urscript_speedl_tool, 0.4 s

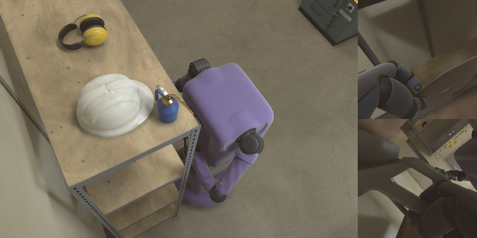R -200 1827 989, -67 -12 -73, 73 6 -68, 0, tips 17 37 102, 26 40 104, 7 40 104. L 43 1808 690, -19 93 32, 89 3 46, 0, tips 18 -34 105, 26 -46 106, 7 -46 106. Camera 2762, 5 89 46, 100 -5 0

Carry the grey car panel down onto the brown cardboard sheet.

speedl(in_tool([0.005, 0.002, -0.002, 0.00, -0.01, 0.00]), a=5) # right
rq_move(255) # right
set_thumb([-0.009, -0.064, 0.035]) # right
set_index([0.000, 0.049, 0.034]) # right
set_middle([0.000, 0.027, 0.015]) # right
speedl(in_tool([0.000, 0.002, 0.001, -0.01, -0.01, -0.01]), a=5) # left
rq_move(253) # left
set_thumb([0.000, 0.000, 0.000]) # left
set_index([0.000, 0.000, 0.000]) # left
set_middle([0.000, 0.000, 0.000]) # left
